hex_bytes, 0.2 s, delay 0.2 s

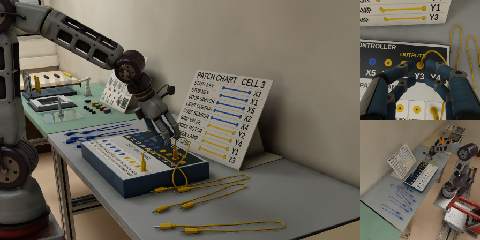R -58 386 1377, 36 91 21, 52 -1 -85, 18, tips 18 -17 147, 18 17 146, -18 17 146, -18 -16 147. Base. Camera 510, -1 23 97, 100 6 0

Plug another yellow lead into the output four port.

7856B36817ED6CD825DAC800800800800800800800800800800800800800800800
